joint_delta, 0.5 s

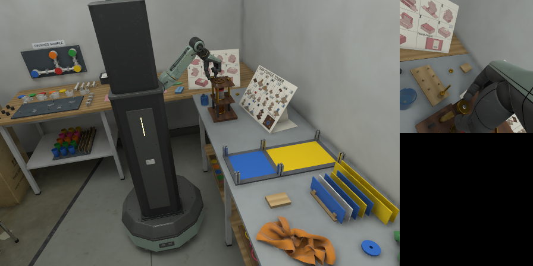R joints 81 7 126 13 -98 -16, 214 -455 257, 0 0 -100, 51 -86 0, 18, tips 19 30 148, 20 82 150, 8 52 89, -13 48 79. Torso joints 726. Base. Camera -1389 -131 885, 83 -11 -54, -18 -98 -7

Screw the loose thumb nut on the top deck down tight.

R501501499501500501494t500504500i500495500m499500500r500500500 B500500500
